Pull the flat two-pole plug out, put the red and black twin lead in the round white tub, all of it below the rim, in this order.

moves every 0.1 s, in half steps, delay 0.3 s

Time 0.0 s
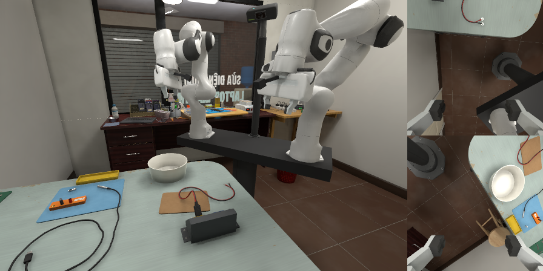C518 R461524460512597480472484405080e489444581 L558528401485599496462498592080e667453462

hold
L491504494500494500500
L476510484498486501497
L459518476496480500500
L447522467494472501496
L439526463495466503500
L438528461495466503494
L438528461494466501500
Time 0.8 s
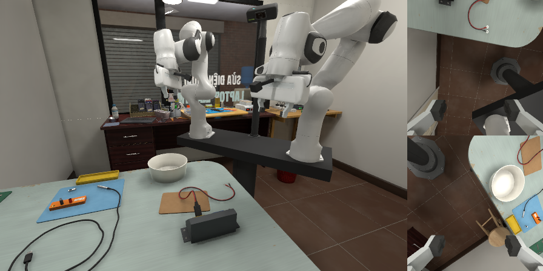C518 R461524460512597480472484405080e489444581 L552531397486599493451499587073e659450462

L437528459494466501493
L437526459492466503500
L439526458492466503494
L440530457492464503500
L440534457492464503494
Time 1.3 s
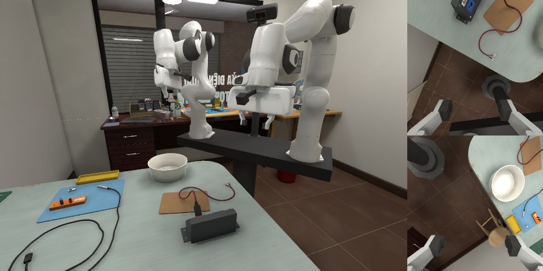C518 R461524460512597480472484405080e489444581 L535538386488598485425501566060e624446470

L440534460494466501500
L441534459494466501495e414564497
L441534459494466501500e422568492
L442536460494466501500e431568484
L445538457495466503500e440570479
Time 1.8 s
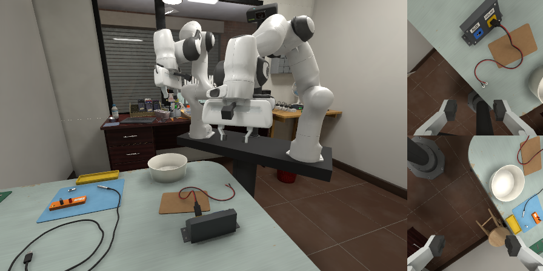C518 R461524460512597480472484405080e489444581 L518547374494597476407503536043e591459477

L446540458493466504497
L449542459493466504500
L450546458495466503500
L456548456495466503500
L461554460495468503500
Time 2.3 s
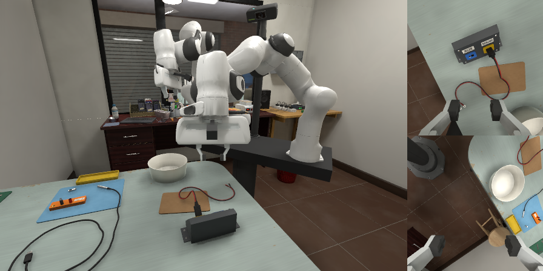C518 R461524460512597480472484405080e489444581 L502557363501595470400502503040e572479472

L473552467497472502500
L489544474497478502500
L498526485497488502500
L500510496
hold
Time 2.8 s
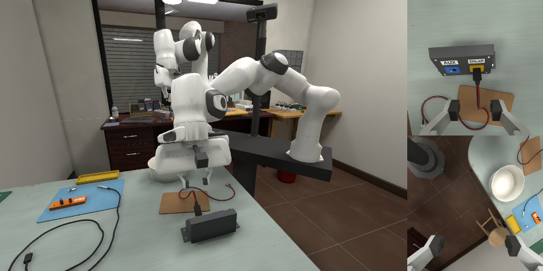C518 R461524460512597480472484405080e489444581 L492570353510594468404501473040e565501460

L502500499500500500500
L500500500
hold
L501510494
L503528489e497522492
L505544485e497532488
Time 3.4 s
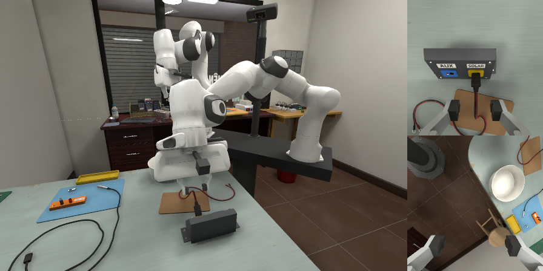C518 R461524460512597480472484405080e489444581 L492573352511594467405500469040e564504458

L502548485
L504540483
L504532488
L501518494
L501508497
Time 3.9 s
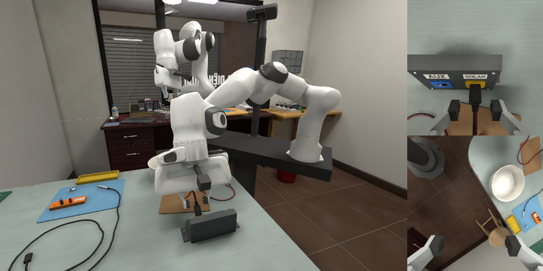C518 R461524460512597480472484405080e489444581 L493582349511594468405500469040e564510455

hold
L500500500500500500460
hold
hold
hold
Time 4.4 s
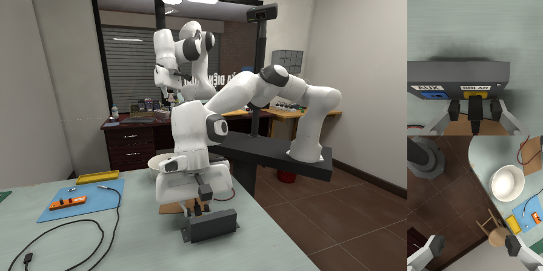C518 R461524460512597480472484405080e489444581 L493586347511594467405500469040e564513453

hold
hold
hold
hold
L499496506
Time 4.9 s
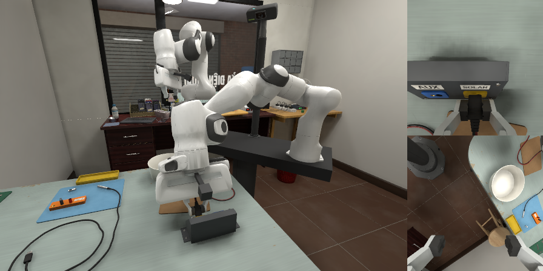C518 R461524460512597480472484405080e489444581 L493585347510594467405500469017e564513453

L496490509
L495486515
L494480518
L493476523
L490474525
L491472527
L493480519
L500494504
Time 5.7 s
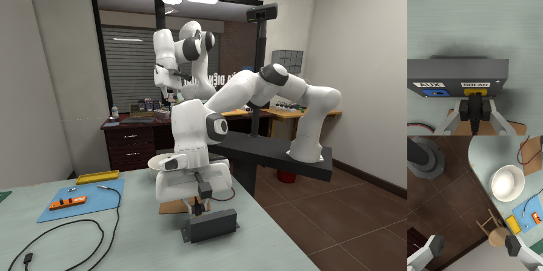C518 R461524460512597480472484405080e489444581 L493585348510594467405500470017e564512454

hold
hold
hold
L504478502500504500500
L508452505498508501500
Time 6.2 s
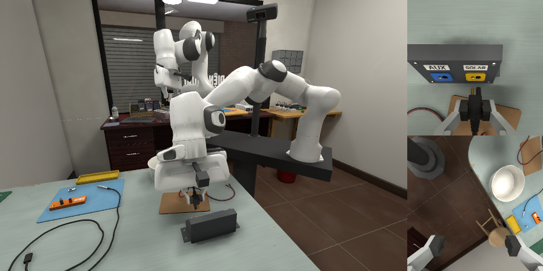C518 R461524460512597480472484405080e489444581 L492580352511594467405500469017e563508457

L511426510497510499500e503452531
L515420512496512498500e506448536
L519414516496512498500e513440539
L526410519497512499500e518434541
L530412521497514499500e524434539
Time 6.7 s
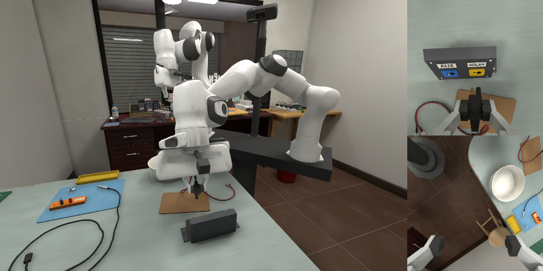C518 R461524460512597480472484405080e489444581 L493571353508594466403500475017e564501461

L533412522496514498500e529434539
L534412524496516498500e533436538
L533412527496516498500
L535412526496516498500
L535412526496518498500
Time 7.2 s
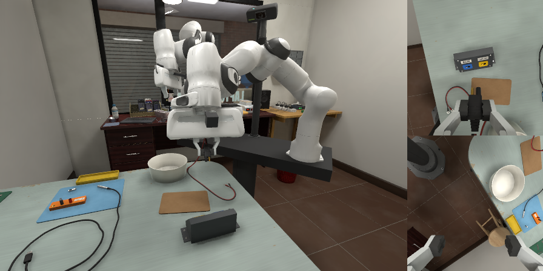C518 R461524460512597480472484405080e489444581 L500546359504592462401499488017e570483473

L534412524494518499500e552446531
L531412523496518500500e553452528
L526412524496518500500e555454520
L521410522494518499500e556458515
L506412525494520499500e549466510
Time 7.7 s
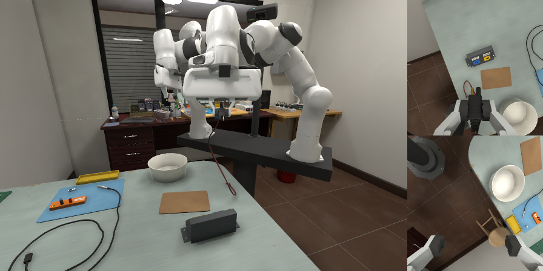C518 R461524460512597480472484405080e489444581 L510522366497590458400500506017e583465482

L491416527496520500500e539476506
L475422527496520500500e524486501
L458428531496520500500
L439438535496520500500
L429446537495518503500
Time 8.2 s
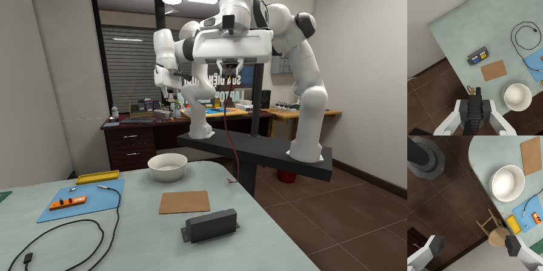C518 R461524460512597480472484405080e489444581 L513498373488588455403500525017e598455486

L419456541495520503500e471518499
L413462545497520502500e461524498
L407472548497518502500e459528495
L406480546496518505500e457530491
L406488546496518505500e456534490
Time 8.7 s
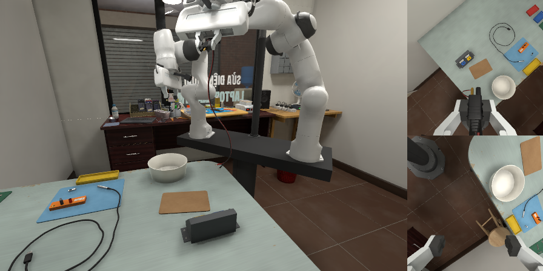C518 R461524460512597480472484405080e489444581 L496482382478586454410500543017e596456485

L409492547495518503500e457538487
L416498543497518502500e459538483
L423500539498516504500e461540479
L431500533498516504500
L441500530498514504500
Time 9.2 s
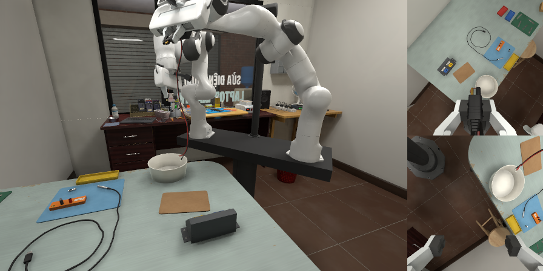C518 R461524460512597480472484405080e489444581 L470476396469584455419501558017e583465482

L455498523498514504500
L466500517498512504500
L476498510499510503500
L485500507499510503500
hold
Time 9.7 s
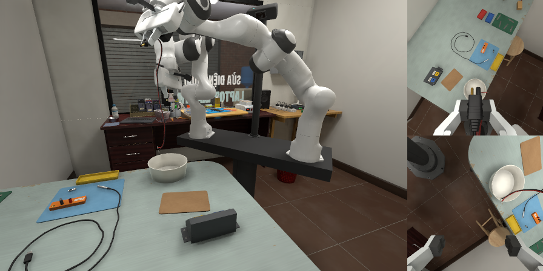C518 R461524460512597480472484405080e489444581 L453477405461582459428501569017e574476476

hold
hold
hold
hold
hold
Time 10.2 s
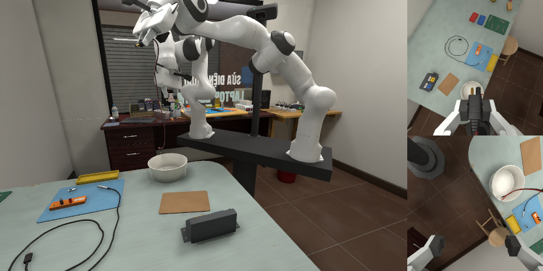C518 R461524460512597480472484405080e489444581 L449476407456581461433500574017e574477475

hold
hold
hold
hold
hold
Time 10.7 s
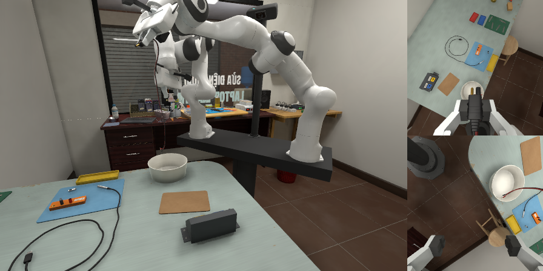C518 R461524460512597480472484405080e489444581 L449476407457581461433500574017e574477475

hold
hold
hold
hold
hold
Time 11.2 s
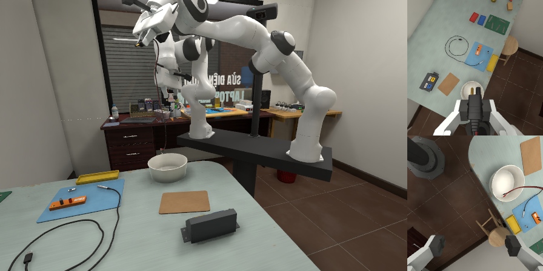C518 R461524460512597480472484405080e489444581 L449476407457581461433500574017e574477475

hold
hold
hold
hold
L506520506
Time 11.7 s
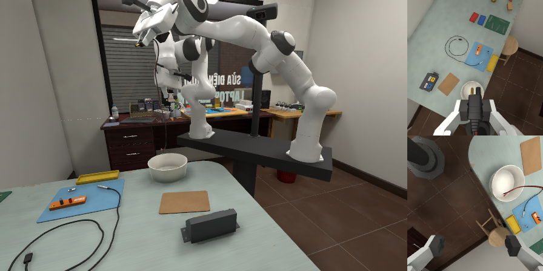C518 R461524460512597480472484405080e489444581 L449476407457581461433500574017e574477475

L512546511502500499500
L512570511504498495500
L511588503508496490500e498502523
L504596491512496485500
L497592483514496484500
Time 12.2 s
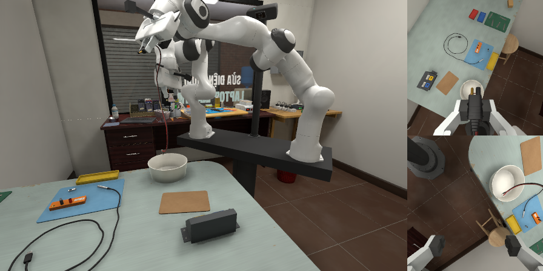C518 R461524460512597480472484405080e489444581 L451483408457582462433499574017e576474479

L493588469514498484500
L488584462515500486500
L484576458513502487500
L481570455510506489500
L488554462507508493500
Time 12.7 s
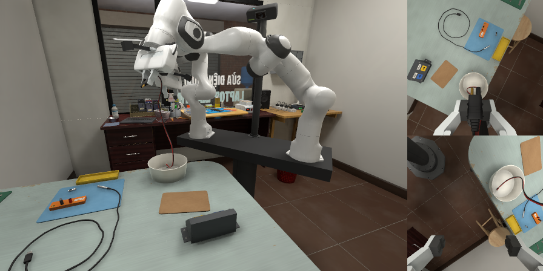C518 R461524460512597480472484405080e489444581 L450508404470591470430501572017e571480477

L496536474505508497500
L498520485503508501500
L498522489502506499500
L497526488502506499500
L500532486502506499500
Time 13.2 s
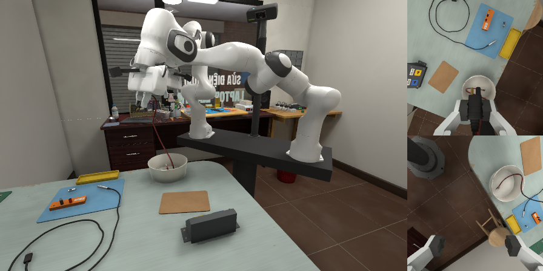C518 R461524460512597480472484405080e489444581 L447523394475594478435501576017e566500458

L502528487502510499500
L503528489500522500500e508480495
L509544488501530497500e515454505
L511544503501538502500
L512542511500536500500
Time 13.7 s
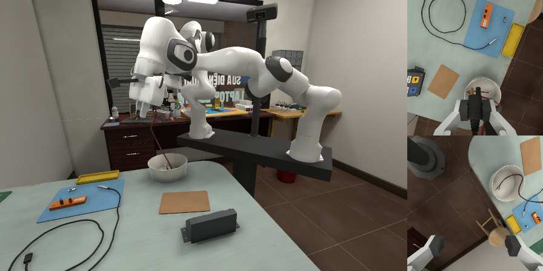C518 R461524460512597480472484405080e489444581 L447531391475595481442501581017e566504454

L519538512500534500500
L524542511502534499500
L525542522500530500500
L527546525499526498500e521462503
L533548534501522497500e530460488
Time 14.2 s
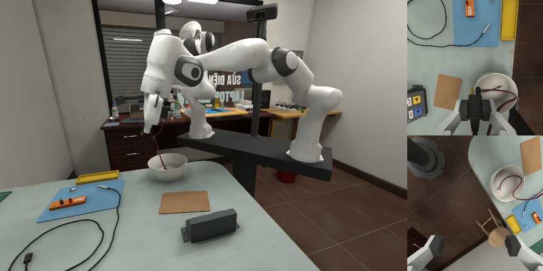C518 R461524460512597480472484405080e489444581 L452543391471595491472501596017e570492456

L539554544502514499500e534456491
L539558558502504499500e532458499
L534560566501490497500e522468510
L529560558501478497500
L517558550502472499500
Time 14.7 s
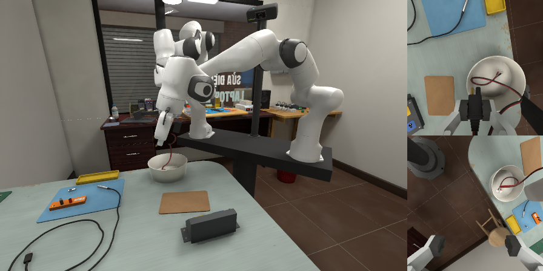C518 R461524460512597480472484405080e489444581 L461557401471596497492501600017e577480456

L504552537500468500500
L493550523499466498500
L486546516499466498500
L483546511499468498500
L482544504500480500500
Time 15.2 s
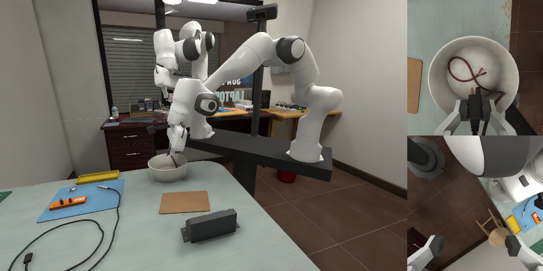C518 R461524460512597480472484405080e489444581 L465573415473596490468501595017e578476462

L481542500
L487532494500510500500
L492518491500522500500
L495508484501528502500
L498504482501532502500e506506475
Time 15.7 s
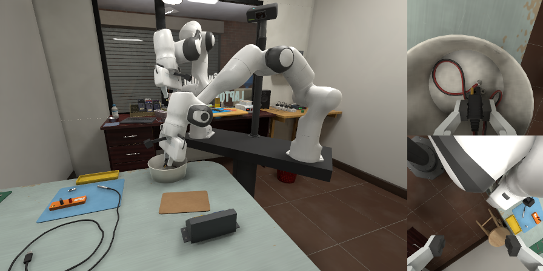C518 R461524460512597480472484405080e489444581 L461585416477596486451501587017e570485465

L502502480501534502500
L500500481500534500500
L502500480500532500500e513508461
L499500484500530500500e515508456
L500498486501526502500e515508460
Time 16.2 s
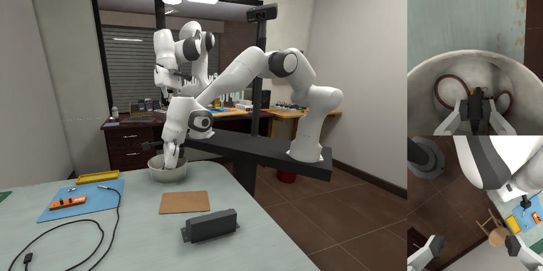C518 R461524460512597480472484405080e489444581 L460587412473596493479501598017e571489458

L501500490503518501500e511508472
L501500494503510501500e507506484
Le503502493
hold
L500500500
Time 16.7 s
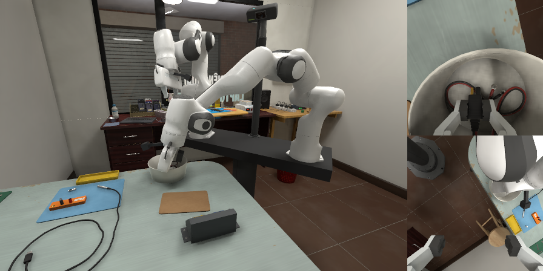C518 R461524460512597480472484405080e489444581 L460587408472596500503501600017e574491448

hold
L500500500498500501529
L500500500
hold
hold
hold
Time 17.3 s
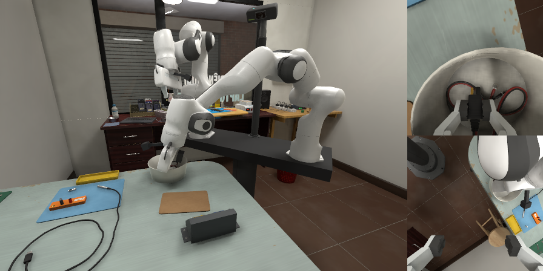C518 R461524460512597480472484405080e489444581 L460587408472596500504501600017e574491447

hold
L502492499
L506478499e513488490
L510460496e523478481
L515446493e531470478
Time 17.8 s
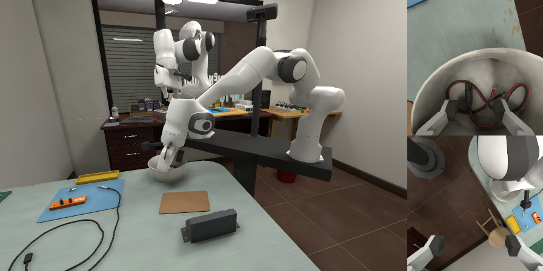C518 R461524460512597480472484405080e489444581 L460587408472596500504501600046e574491448

L516430495502500499500e538464481
L516414495e537458491
L513410494
L510416496
L508432497
